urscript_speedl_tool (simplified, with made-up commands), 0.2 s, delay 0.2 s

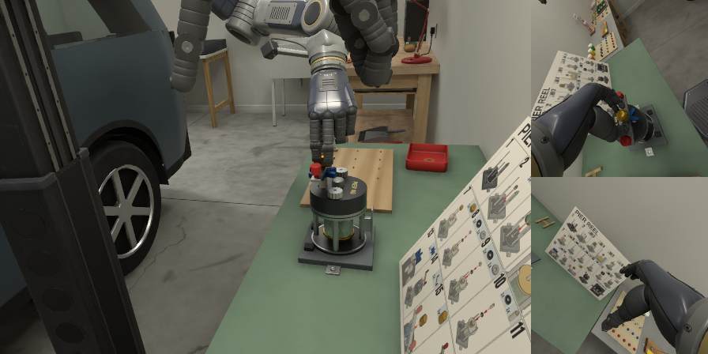R 2 40 252, 0 100 0, 100 0 -8, 96, tips 15 -12 123, 21 106 124, 4 106 125, -13 107 122, -28 104 102. L 78 252 628, 1 100 1, 11 -1 99, 29, tips 15 -24 124, 24 -69 125, 6 -69 125, -10 -41 59, -22 -40 53. Base. Camera 1288, -3 42 91, 100 8 0

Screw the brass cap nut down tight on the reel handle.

right: speedl(in_tool([0.000, 0.000, 0.000, 0.00, 0.00, 0.00]), a=5)
right: rq_move(0)
right: set_thumb([0.000, 0.000, 0.000])
right: set_index([0.000, 0.000, 0.000])
right: set_middle([0.000, 0.000, 0.000])
right: set_ring([0.000, 0.000, 0.000])
right: set_little([0.000, 0.000, 0.000])
left: speedl(in_tool([0.006, -0.002, -0.002, 0.00, 0.02, -1.85]), a=5)
left: rq_move(180)
left: set_thumb([0.000, 0.000, 0.000])
left: set_index([0.000, 0.000, 0.000])
left: set_middle([0.000, 0.005, 0.000])
left: set_ring([0.000, 0.000, 0.006])
left: set_little([0.000, 0.000, 0.000])
set_base([0.000, 0.000, 0.00])
